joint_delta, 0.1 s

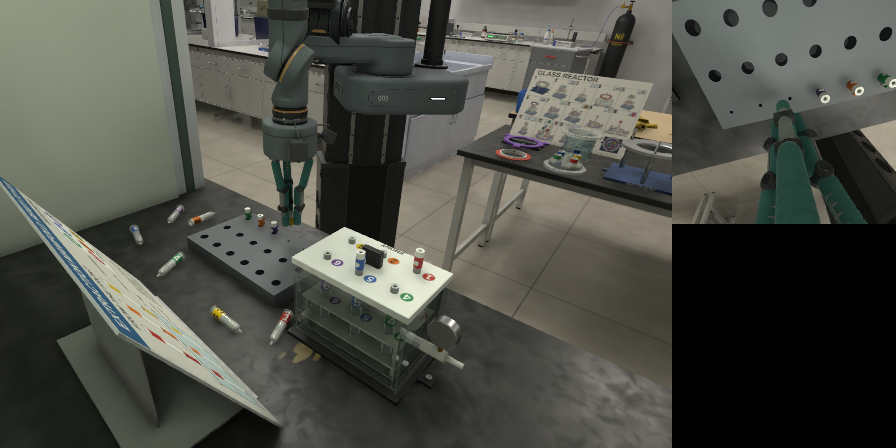R joints 76 -54 45 140 1 -6 1, 323 -246 92, 1 0 -100, -36 -93 0, 11. Torso joints 865. Camera 1062 -300 485, -86 17 -48, 17 98 5

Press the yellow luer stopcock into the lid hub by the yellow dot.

R564365460385483684490489 T502
